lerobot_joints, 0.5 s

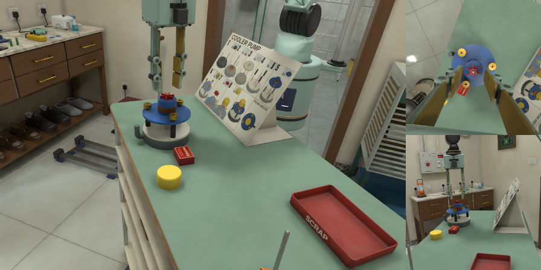R joints 22 36 97 0 47 97, 766 -294 193, 0 0 -100, -88 48 0, 56. Torso joints 158. Camera 1507 66 499, -82 -26 -50, -35 93 8
{"j1.pos": 21.8, "j2.pos": 35.8, "j3.pos": 97.0, "j4.pos": 0.1, "j5.pos": 47.0, "j6.pos": 96.6, "grip.pos": 32, "t1.pos": 157.9}

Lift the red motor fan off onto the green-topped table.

{"j1.pos": 21.8, "j2.pos": 37.2, "j3.pos": 97.8, "j4.pos": 0.2, "j5.pos": 44.9, "j6.pos": 83.8, "grip.pos": 32, "t1.pos": 157.8}
